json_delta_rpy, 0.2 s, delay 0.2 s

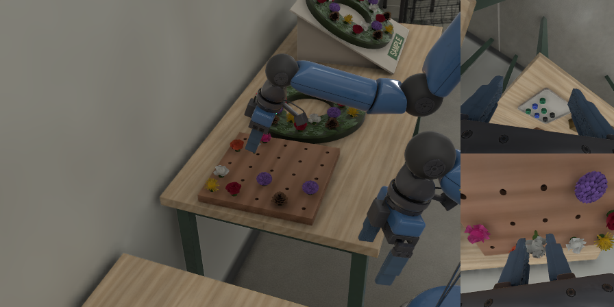R 622 -332 833, 32 -13 -94, 36 93 0, 27. L 454 137 887, 30 0 -95, 0 100 0, 94. Base. Camera 716 800 1618, -2 -81 -58, -99 8 -7

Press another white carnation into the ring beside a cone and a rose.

{"right": {"position": {"x": -32.8, "y": -33.0, "z": 1.2}, "rotation": {"roll": 0.1, "pitch": -0.2, "yaw": -1.7}, "grip": 0.26}}
